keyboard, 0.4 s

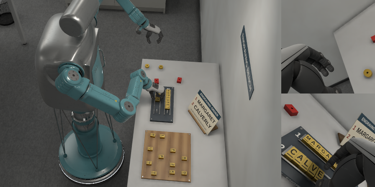R 100 1604 1295, 4 100 0, 99 -4 -9, 15, tips 15 25 124, 15 66 126, 7 45 64. L 82 1468 1633, 0 100 -1, -99 0 -16, 35, tips 15 -22 124, 24 -72 125, 6 -72 125. Base. Camera 2446, 0 77 64, 100 0 0

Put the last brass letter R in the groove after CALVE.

R> a10 r17 s76 e1 z4 thumb 0 -2 0 index 0 4 0 middle 0 0 7
